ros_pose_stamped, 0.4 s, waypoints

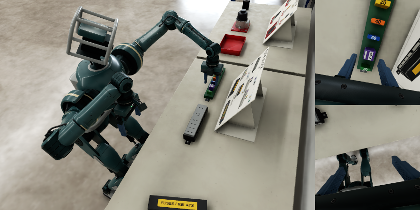R 327 -227 244, 0 0 -100, 0 -100 0, 110. L 502 333 74, 0 1 -100, 100 1 0, 50. Base. Camera 786 -802 1012, -36 63 -69, 90 42 -8
right_pose: {position: {x: 0.3270, y: -0.2266, z: 0.2442}, orientation: {x: 1.000, y: 0.000, z: 0.000, w: 0.000}}
right_gripper: {position: 0.1100}
left_pose: {position: {x: 0.5023, y: 0.3331, z: 0.0739}, orientation: {x: -0.705, y: -0.709, z: -0.003, w: 0.001}}
left_gripper: {position: 0.0505}
base: {forward: 0.0000, left: 0.0000, turn_left: 0.000}

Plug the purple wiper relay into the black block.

right_pose: {position: {x: 0.3271, y: -0.2266, z: 0.2442}, orientation: {x: 1.000, y: 0.000, z: 0.000, w: 0.000}}
left_pose: {position: {x: 0.5053, y: 0.3389, z: 0.0384}, orientation: {x: -0.704, y: -0.710, z: -0.003, w: 0.001}}
